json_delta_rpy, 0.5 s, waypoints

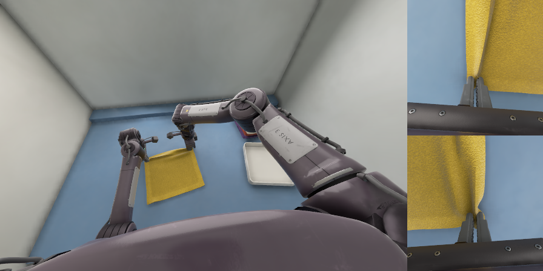R 543 3 16, 0 0 -100, 99 15 0, 5. L 507 243 16, 0 0 -100, -99 -15 0, 4. Base. Camera 125 -11 689, 59 -9 -80, -16 -99 0

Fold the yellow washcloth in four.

{"right": {"position": {"x": -4.9, "y": 0.8, "z": 25.0}, "rotation": {"roll": 0.0, "pitch": -0.4, "yaw": -0.3}, "grip": 0.06}, "left": {"position": {"x": -4.9, "y": 0.8, "z": 25.0}, "rotation": {"roll": -0.5, "pitch": -0.2, "yaw": 0.3}, "grip": 0.05}, "base": {"forward": 0.3, "left": 0.6, "turn_left": 0.0}}
